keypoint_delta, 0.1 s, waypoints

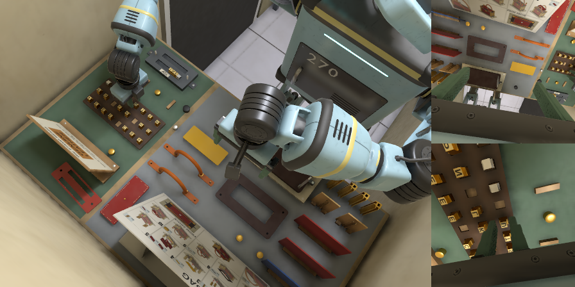R -176 1071 558, 0 100 -1, 64 1 77, 22. L 116 716 253, 0 100 0, -78 0 62, 110. Base. Camera 1115, 8 93 36, 100 -9 0

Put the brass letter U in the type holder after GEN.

R499504498502501504502500504 L500500500 B499500500
